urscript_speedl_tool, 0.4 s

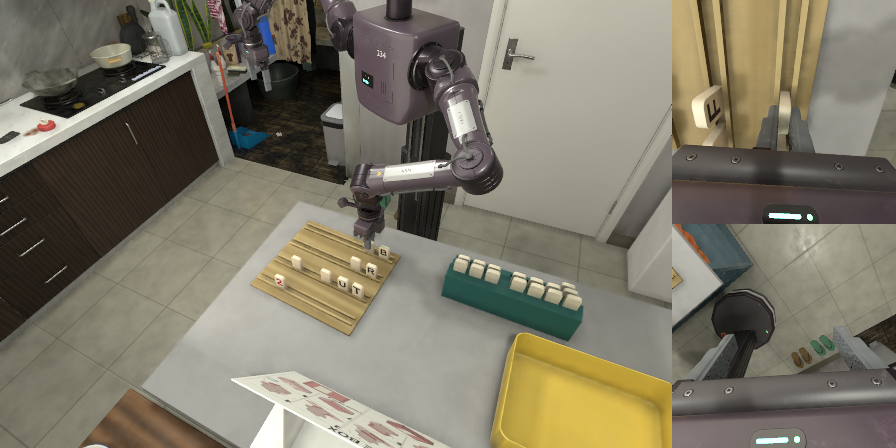R -300 553 1316, 0 100 0, -55 0 84, 110. L 47 893 836, 0 100 0, 53 0 85, 11. Base. Camera 943, -5 69 72, 100 6 0

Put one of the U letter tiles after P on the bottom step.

speedl(in_tool([0.000, 0.000, 0.000, 0.00, 0.00, 0.00]), a=5) # right
rq_move(0) # right
speedl(in_tool([0.001, 0.001, -0.040, 0.00, 0.00, 0.00]), a=5) # left
rq_move(255) # left
set_base([0.000, 0.000, 0.000])
